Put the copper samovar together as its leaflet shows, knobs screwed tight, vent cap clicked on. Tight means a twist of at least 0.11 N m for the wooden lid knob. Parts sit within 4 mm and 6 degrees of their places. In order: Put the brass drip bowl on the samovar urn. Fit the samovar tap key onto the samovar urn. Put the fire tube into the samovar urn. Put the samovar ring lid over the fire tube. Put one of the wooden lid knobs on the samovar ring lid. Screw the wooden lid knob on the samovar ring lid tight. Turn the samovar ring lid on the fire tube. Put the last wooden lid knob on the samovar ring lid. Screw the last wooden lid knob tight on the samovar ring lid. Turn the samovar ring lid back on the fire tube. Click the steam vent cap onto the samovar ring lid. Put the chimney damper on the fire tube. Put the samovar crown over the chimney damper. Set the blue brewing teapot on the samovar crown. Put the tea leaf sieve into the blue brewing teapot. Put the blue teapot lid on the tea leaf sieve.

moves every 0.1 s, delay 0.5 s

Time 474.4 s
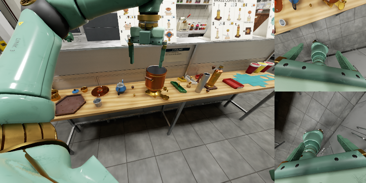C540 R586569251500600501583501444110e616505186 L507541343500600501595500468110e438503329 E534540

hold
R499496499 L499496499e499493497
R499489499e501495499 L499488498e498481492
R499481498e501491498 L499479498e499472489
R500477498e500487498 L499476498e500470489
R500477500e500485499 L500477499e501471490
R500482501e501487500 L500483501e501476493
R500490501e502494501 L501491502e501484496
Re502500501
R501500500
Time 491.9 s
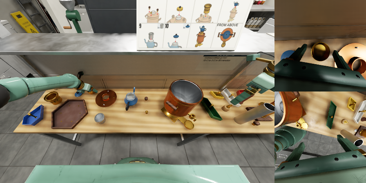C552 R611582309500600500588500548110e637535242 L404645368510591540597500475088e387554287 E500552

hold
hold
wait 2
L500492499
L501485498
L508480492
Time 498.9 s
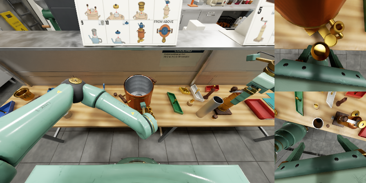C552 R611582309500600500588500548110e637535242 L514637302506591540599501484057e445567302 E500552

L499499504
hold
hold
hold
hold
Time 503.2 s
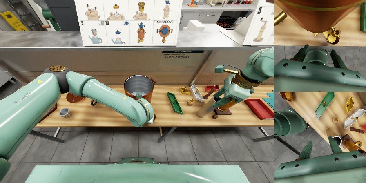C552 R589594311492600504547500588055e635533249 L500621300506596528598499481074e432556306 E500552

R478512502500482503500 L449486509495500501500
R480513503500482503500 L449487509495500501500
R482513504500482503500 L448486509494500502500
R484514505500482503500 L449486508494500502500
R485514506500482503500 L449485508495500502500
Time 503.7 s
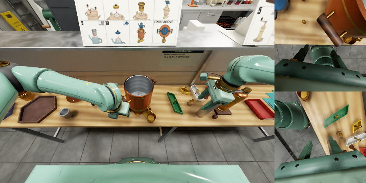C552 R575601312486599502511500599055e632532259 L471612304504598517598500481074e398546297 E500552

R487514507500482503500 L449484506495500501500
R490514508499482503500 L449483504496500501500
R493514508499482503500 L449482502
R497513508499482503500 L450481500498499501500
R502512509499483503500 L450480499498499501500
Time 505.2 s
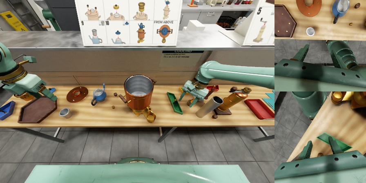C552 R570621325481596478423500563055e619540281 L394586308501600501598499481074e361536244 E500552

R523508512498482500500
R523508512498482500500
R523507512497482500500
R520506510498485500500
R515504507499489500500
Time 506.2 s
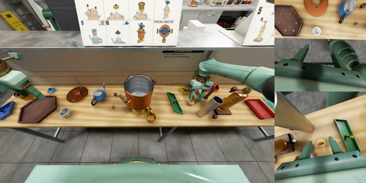C552 R594630338498592461400499504055e606551292 L386583308500600500598500481074e361536240 E500552

hold
hold
hold
R499505504
R497511508
R496515507
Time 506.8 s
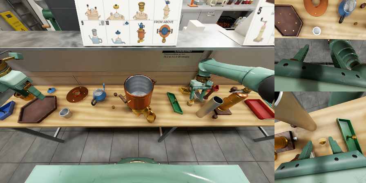C552 R595630338500592461400500500055e604552293 L386582308500600500598500481074e361536240 E500552

R498516503
R499515499
R500513497
R500508498
R500502499
hold
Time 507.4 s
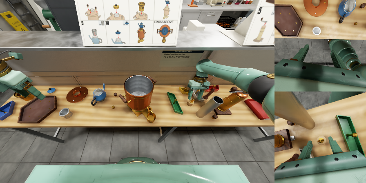C552 R594635341500592461400500500055e599556296 L386582307500600500598500481074e361536240 E500552

hold
hold
hold
R500499500500499500460
R500499500500499500460
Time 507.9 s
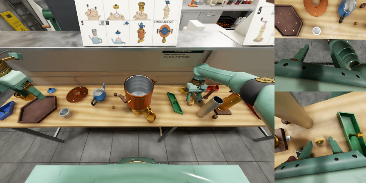C552 R594640340500592461400500500055e598559296 L386582308500600500598500481074e361536240 E500552

R500500500500500500460
R500500499500501500474
hold
hold
hold
hold
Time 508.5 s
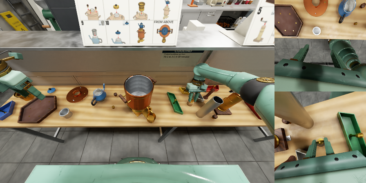C552 R594640340500592461400500499025e598559296 L386582308500600500598500481074e361536240 E500552

hold
R500492500
R499483500e508486499
R496478498500503500500e511482498
R492479496500507500500e512484496
R484484494500512501500e511488495
R480491492500517500500e510491494
R478494491500518500500
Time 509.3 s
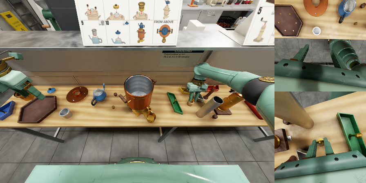C552 R594637340500592461400500500025e598558296 L386582307500600500598500481074e361536240 E500552

R478495491500519500500
R478495491500519501500
R477495491500519501500
R478494491500519500500
R477494492500519500500
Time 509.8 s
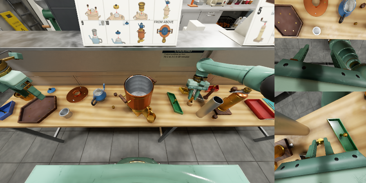C552 R586629337491592462403501524025e606549293 L386583308500600500598500481074e361536240 E500552

R477494492500519500500
R478494492500519500500e508492494
R479494492500518500500e507491494
R478494493500518501500e506493495
R478493493501519501500
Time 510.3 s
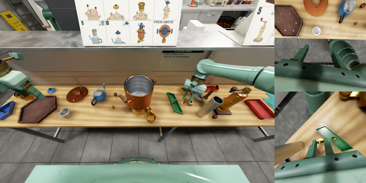C552 R575627333480592467416500553025e610547289 L386583308500600500598500481074e361536240 E500552

R478493493501519500500
R478493493500519500500
R478493494500518500500
R478493494500518500500
R478493494500519500500
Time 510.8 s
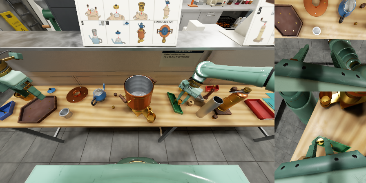C552 R563623329469592476439500579025e615543286 L386582308500600500598500481074e361536240 E500552

R479493493500519500500
R479492493501519500500e500490500
R479492494501519500500e498489502
R478493495500519501500e495490505
R479493494500519501500e495491505
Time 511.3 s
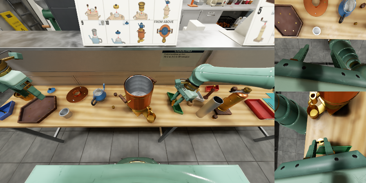C552 R551620325463592488470500596025e617540283 L386582307500600500598500481074e361536240 E500552

R479493494500518500500
R479492495500519500500
R480493495500519500500
R480493495501519500500
R480493495501519500500
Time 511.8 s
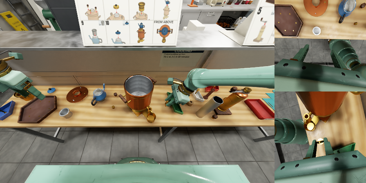C552 R539616322461592502506500600025e616535284 L386582308500600500598500481074e361536240 E500552

R480493495500519500500
R480493495500519500500
R480493495501519500500
R481493495501519501500
R483494495500516501500
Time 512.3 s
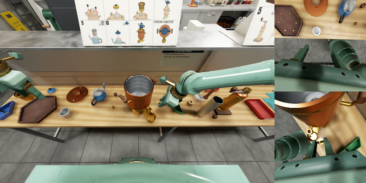C552 R528613319464592516540500592025e611531289 L386582308500600500598500481074e361536240 E500552

R487495496500513500500
R493497497500507500500
hold
hold
R500500500500501500500
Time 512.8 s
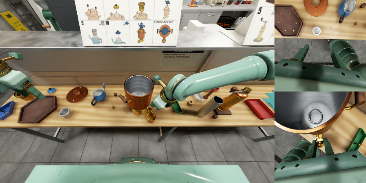C552 R517609316472592528570500571025e599529298 L386582308500600500598500481074e361536240 E500552

hold
hold
hold
hold
hold
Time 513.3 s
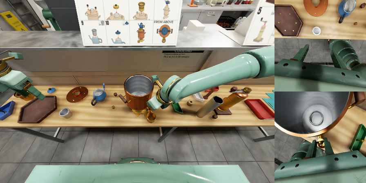C552 R515609315474592529575500566025e596529299 L386582308500600500598500481074e361536240 E500552

R500502498501500501500
R501506496502500502500
R501508496502500502500
R501507497
R500507498
R500507499500499501500
R500507500
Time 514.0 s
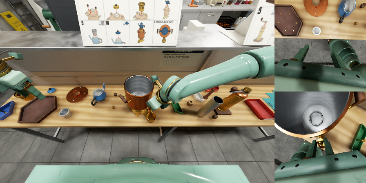C552 R515609315474592530575500566025e596529300 L386582308500600500598500481074e361536240 E500552

R501507499500500500500
R500507499
R500507499
R500506499
R501506499
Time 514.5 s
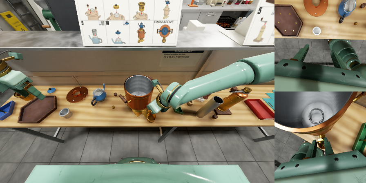C552 R515613314472591532575500566025e597534299 L386582308500600500598500481074e361536240 E500552

hold
hold
hold
R500500499500500500517
hold
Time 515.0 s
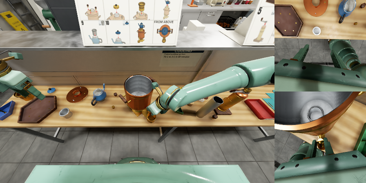C552 R515617314472590532575500566025e597537300 L386582308500600500598500481074e361536240 E500552

hold
hold
hold
hold
R502492497500500500538
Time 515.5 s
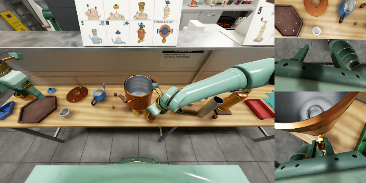C552 R515619314471590532575501566041e597538300 L386582308500600500598500481074e361536240 E500552

R505485495e504485497
R507480493e507481495
R509478493
R516481498499502499500
R526486504498503499500
R538489509497505498500
R546490511497507498500
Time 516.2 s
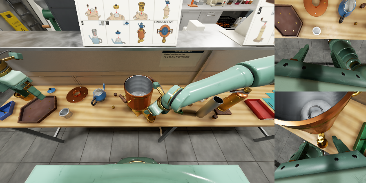C552 R517615312471590532575500566080e598535299 L386582308500600500598500481074e361536240 E500552

R551490509497508498500
R552490506497508498500e537505458
R552490503497508498500
R553490501497508497500
R553489501497508497500
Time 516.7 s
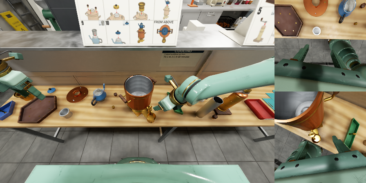C552 R533606315476592531579501561080e613527287 L386583308500600500598500481074e361536240 E500552

R552490501497508498500e520514457
R553491500497508498500
R554492499496508498500
R553493500496508497500
R553496500497509497500
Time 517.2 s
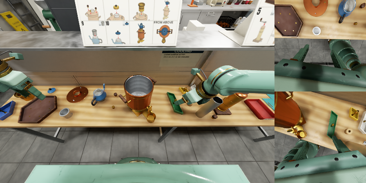C552 R561600317483594529587501549080e630530263 L386583308500600500598500481074e361536240 E500552

R551499499497508498500
R546501498497507499500
R536501498497505498500
R523501499498503498500
R511501500 L499500500
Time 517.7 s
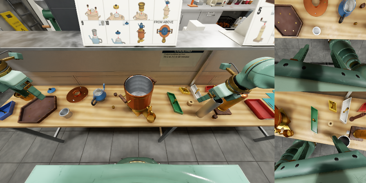C552 R587596318489596526593501537080e636535247 L386582308500600500598500481074e361536240 E500552

R504500500
hold
hold
hold
hold
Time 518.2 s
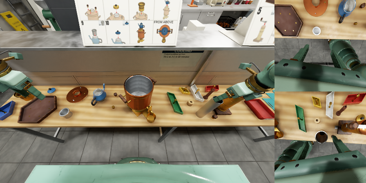C552 R605596318493597523596501528080e637539237 L386582308500600500598500481074e361536240 E500552

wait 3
R499506501
R499514503
R499519505
R499521505
R499519504
R499516503
